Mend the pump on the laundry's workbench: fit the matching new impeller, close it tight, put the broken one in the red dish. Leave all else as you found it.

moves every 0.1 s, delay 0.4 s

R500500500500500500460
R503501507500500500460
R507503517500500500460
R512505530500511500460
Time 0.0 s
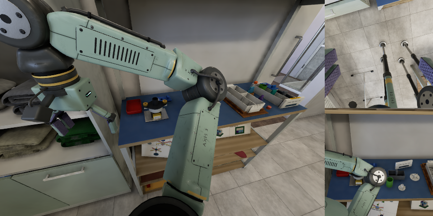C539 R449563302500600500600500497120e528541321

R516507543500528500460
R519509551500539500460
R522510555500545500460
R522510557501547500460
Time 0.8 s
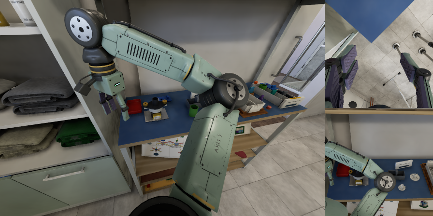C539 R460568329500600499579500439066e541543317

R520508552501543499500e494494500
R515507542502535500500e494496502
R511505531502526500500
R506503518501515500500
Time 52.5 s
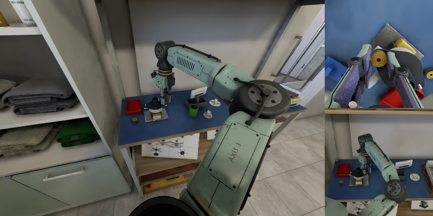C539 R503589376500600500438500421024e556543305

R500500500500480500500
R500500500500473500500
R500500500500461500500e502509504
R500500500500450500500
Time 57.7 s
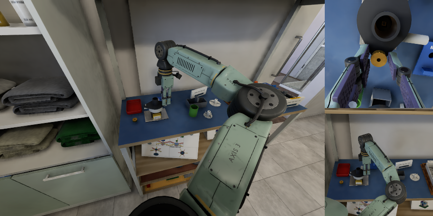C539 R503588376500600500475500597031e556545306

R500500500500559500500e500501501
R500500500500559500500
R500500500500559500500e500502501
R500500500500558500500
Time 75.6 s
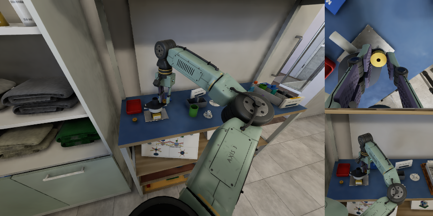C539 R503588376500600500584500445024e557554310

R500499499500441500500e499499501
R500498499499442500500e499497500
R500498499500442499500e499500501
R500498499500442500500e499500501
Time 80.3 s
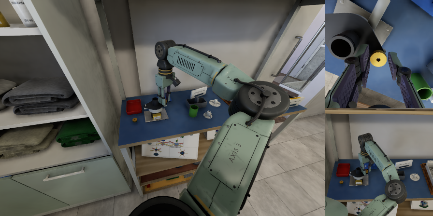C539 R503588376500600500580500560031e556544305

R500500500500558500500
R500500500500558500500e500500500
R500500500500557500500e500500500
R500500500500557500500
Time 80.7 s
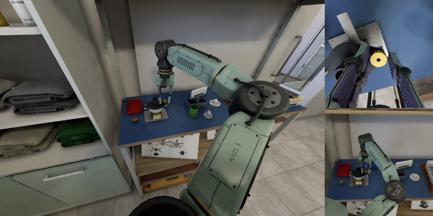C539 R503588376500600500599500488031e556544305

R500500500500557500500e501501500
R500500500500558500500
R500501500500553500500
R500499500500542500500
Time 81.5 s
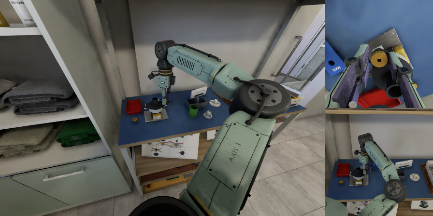C539 R503588376500600500464500407031e556543305

hold
R500500500500499500494
R500500500500494500500
R500500500500473500500
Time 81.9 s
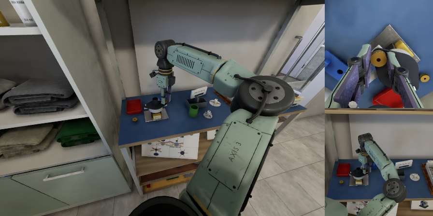C539 R503588376500600500448500415024e555540304

R500500500500453500500e504513505
R500500500500443500500
R500500500500442500500e503514506
R500499500500442501500
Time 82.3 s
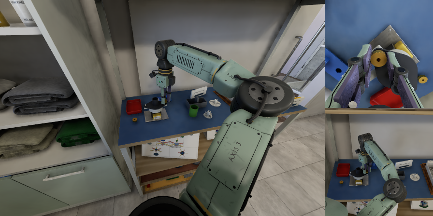C539 R503588376500600500456500410024e555541304

R500499500500443501500e502513505
R500499500500443500500
R500499500500442500500e500512506
R500499500500442500500
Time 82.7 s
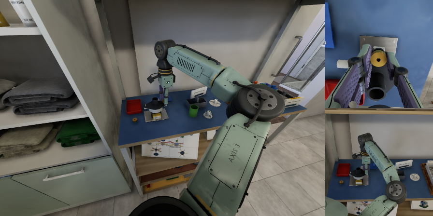C539 R503588376500600500538500408024e556547307

R500499500500442500500e500499500
R500499500500443500500e500495498
R500499500500443500500e500502501
R500499500500442500500e499498500
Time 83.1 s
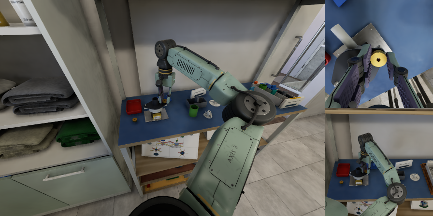C539 R503588376500600500595500470024e557553309

R500498500500443500500e500498499
R500498500500443500500e500503501
R500498500500442500500e499497499
R500498499500443500500e499498500
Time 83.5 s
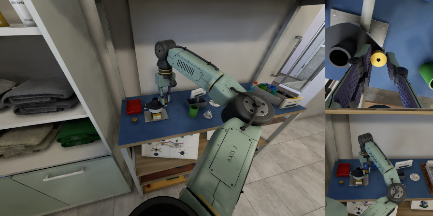C539 R503588376500600500584500555024e557554309

R500498499500442500500e500500500
R500498500500442500500e499497500
R500498500500443500500e499500501
R500498500500442500500e500500500
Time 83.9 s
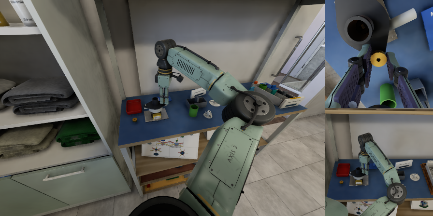C539 R503587376500600500512500599024e557553309

R500498500500442500500e500498499
R500498500500442500500e499501501
R500498500500443500500e499498500
R500497500500443500500e500496498
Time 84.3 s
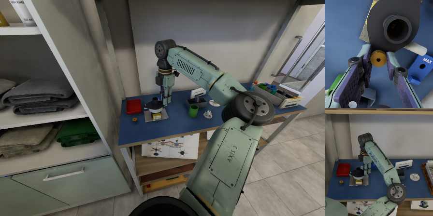C539 R503587376500600500440500580024e557553309

R500497500500446500500
R500497500500459500500e499505503
R500497500500473500500
R500497500500486500500
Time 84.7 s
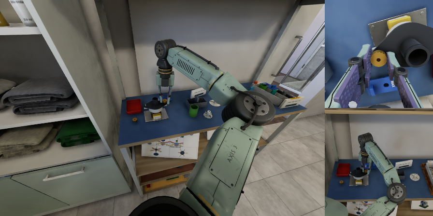C539 R503587376500600500400500504024e557553309

hold
hold
R500500500500500500500
hold
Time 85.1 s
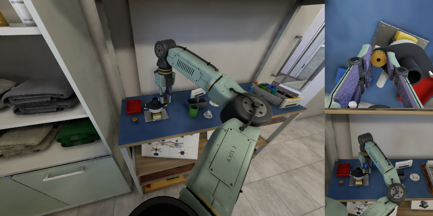C539 R503587376500600500417500444024e557555310

hold
hold
R500500500500500500510
R500500500500500500507
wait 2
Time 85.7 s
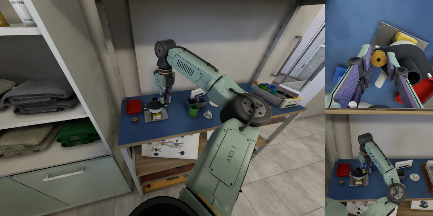C539 R503587376500600500419500441024e557556310

R500500500500503500500
R500500500500522500500
R501500500500544500500e501491495
R501500500500554500500
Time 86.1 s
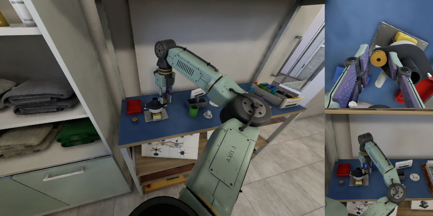C539 R503587376500600500419500441031e557556310

R501500500500557500500e500487494
R500500500500557500500
R500499500501557500500e498485494
R500500500500556500500
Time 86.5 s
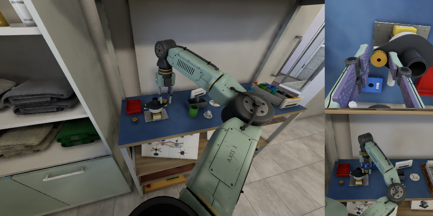C539 R503587376500600500402500481031e557554310

R500500500500557500500e497484494
R500500500500556500500
R500499500500555500500e500498499
R500500500500556500500
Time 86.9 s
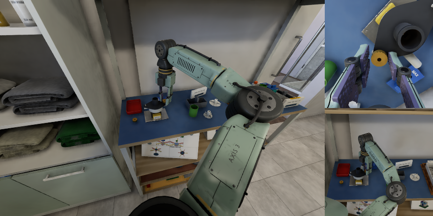C539 R503587376500600500415500553031e557548307

R500501500500556500500e500502501
R500500500500557500500
R500500500500556500500e500501500
R500499500500556500500
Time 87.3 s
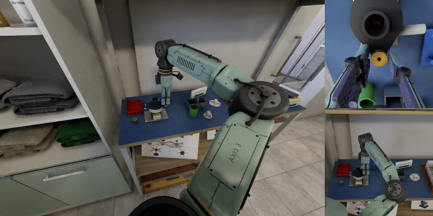C539 R503587376500600500486500599031e556544306

R500500500500557500500e501503501
R500500500500557500500
R500501500500557500500e500501501
R500499500500557500500e500501501
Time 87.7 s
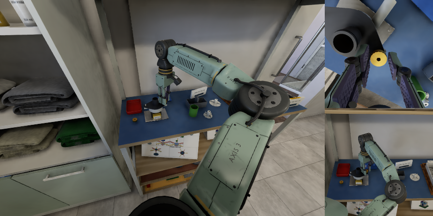C539 R503587376500600500573500568031e556544305

R500500500500556500500
R500500500500557500500e500501500
R500500500500556500500
R500500500500556500500e500502501
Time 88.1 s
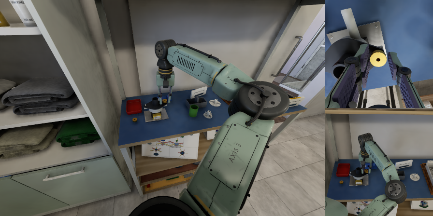C539 R503588376500600500600500499031e556544305

R500499500500557500500
R500500500500556500500e500500500
R500500500500554500500e501501500
R500501500500544500500
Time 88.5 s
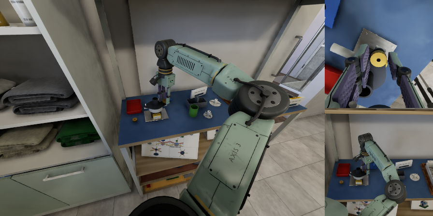C539 R503587376500600500556500417031e556544305

R500500500500530500488
R500500500500516500500
R500500500
hold
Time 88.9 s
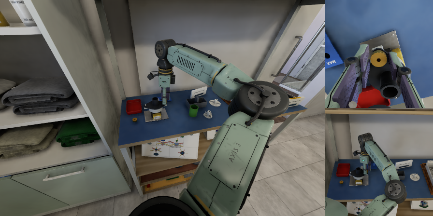C539 R503587376500600500486500401031e556544305

hold
hold
R500500500500497500494
R500500500500478500500
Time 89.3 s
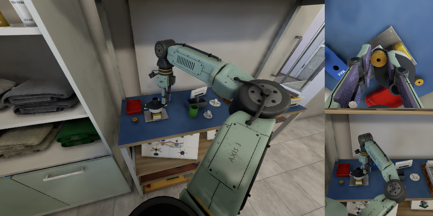C539 R503587376500600500458500409024e556543305

R500500500500456500500e502510504
R500500501500446500500
R500499500500445500500e502513506
R500499500500445500500
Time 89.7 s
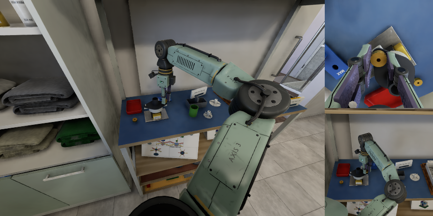C539 R503587376500600500464500407024e556543305

R500500500500444500500e501512505
R499500500500443500500
R499499500500444500500e500508504
R500500500500444500500e500497499
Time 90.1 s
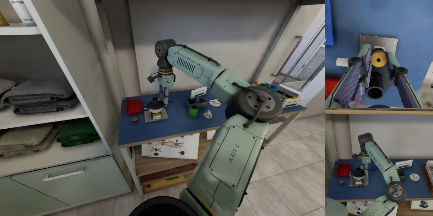C539 R503587376500600500542500409024e557549307

R500500500500444500500e500498499
R500499500500444500500e500502501
R500500500500444500500e500498499
R500500500500443500500e500500500
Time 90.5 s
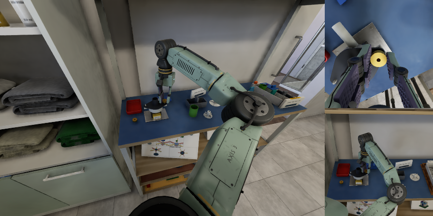C539 R503587376500600500596500474024e557554310

R500499499500443500500e500500500
R500500500500444500500e500497499
R500499500500444500500
R500499500500443500500e500503501
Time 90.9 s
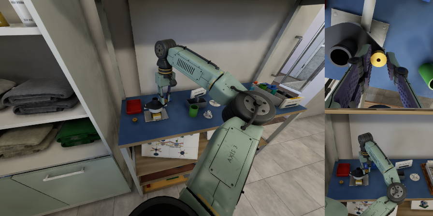C539 R503587376500600500583500555024e557553309

R500500500500443500500e500496498
R500499500500444500500e500499499
R500499500500443500500e500500500
R500500500500444500500e500498499
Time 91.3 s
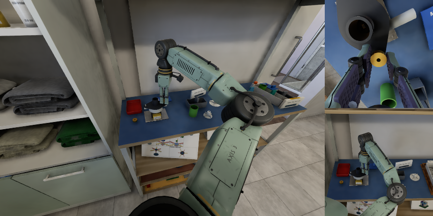C539 R503587376500600500523500597024e557554310

R500500500500444500500e500501500
R500500500500444500500e500499499
R500500500500444500500e500498499
R500499500500443500500e500502501
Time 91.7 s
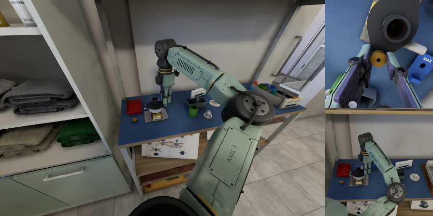C539 R503587376500600500441500581024e557553309

R500499500500445500500
R500500500500457500500
R500500500500472500500e500505502
R500500500500485500500
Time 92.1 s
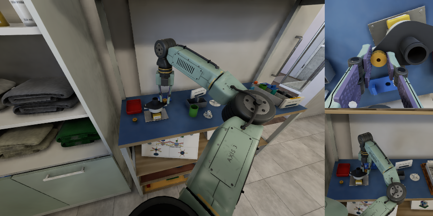C539 R503587376500600500400500508024e557552309

R500499500500495500500
hold
R500500500
R500499500
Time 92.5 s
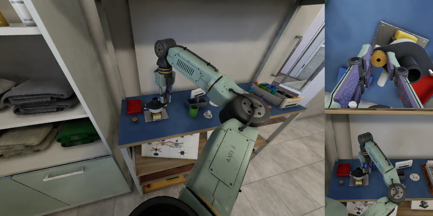C539 R503587376500600500417500444024e557556311

R502494501500505500500
R506488502500511500500
R517490507500524500500e501490495
R529497512500539500500e505491492
R533510514500549500500e509498490
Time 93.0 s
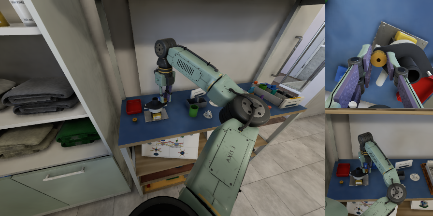C539 R503586376500600500418500443024e557556311

R529524512501552500500e510504493
R519536508501554500500e511510494
R509541503500553500500e510511495
R503538501500547500500
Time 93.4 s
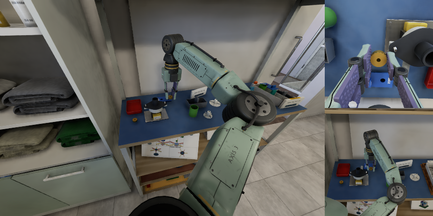C539 R512584380500600500401500485024e557553309

R501532500500538500500
R500524500500523500500
R500516500500509500500
R500508500
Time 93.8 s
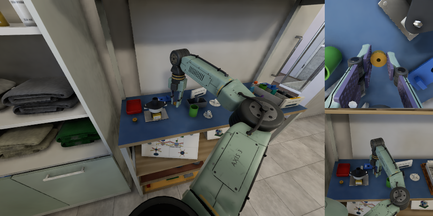C539 R519599383500600500420500560024e562556306

hold
hold
R500501500500500500510
hold
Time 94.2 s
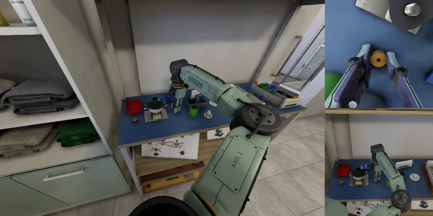C539 R519609383500600500441500581024e564561306

hold
hold
hold
hold
R500495500e498493500
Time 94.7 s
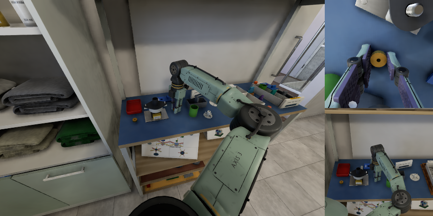C539 R519609383500600500441500581026e564561306

R500484500500502500500
R500471500500511500500
R499458500500527500500
R497449499500540500500e487468498
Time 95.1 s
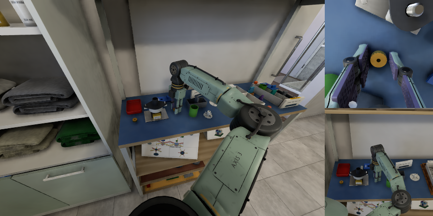C539 R519609383500600500441500581034e564561306

R492445497500546500500e482462498
R480452493500547500500e480465499
R464466488500548500500e480471500
R453482485499546500512e484489507
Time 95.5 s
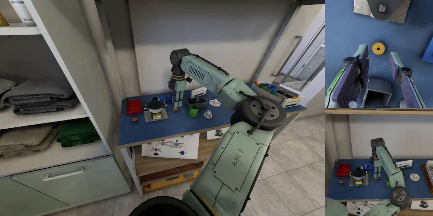C539 R519594383500600500466500594034e562555305

R451494484499544500500e487499511
R458502486500537500500e489499509
R469504489500528500500e493503508
R482504493500517500500e496507508
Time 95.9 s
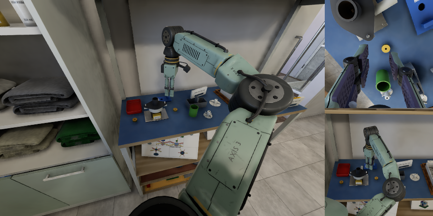C539 R507576379500600500536500593034e554540304

R492503498500508501500
R499501500
hold
hold
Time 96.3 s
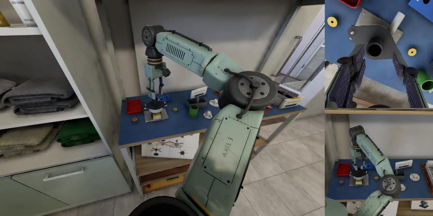C539 R491576374501600500577499564046e549539309

R501511500
R501522500
R500525500
R500520501e504506501
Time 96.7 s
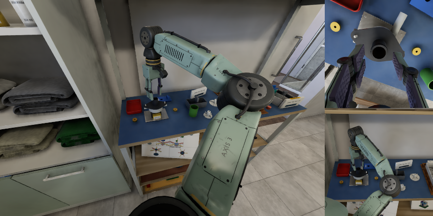C539 R490576373500600500579500561046e549541309

R500511500
hold
hold
R500500500500500500476
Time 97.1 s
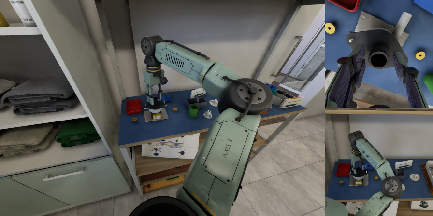C539 R490584373500600500579500561046e551544310

hold
hold
hold
hold
hold
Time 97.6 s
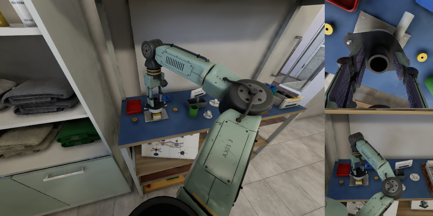C539 R490587373500600500579500561046e552545310

hold
hold
R500500500499500500490
hold
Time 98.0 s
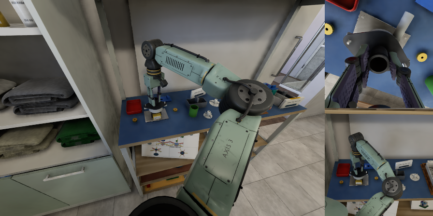C539 R490587373500600500579500561030e552545310

hold
hold
hold
R500491500
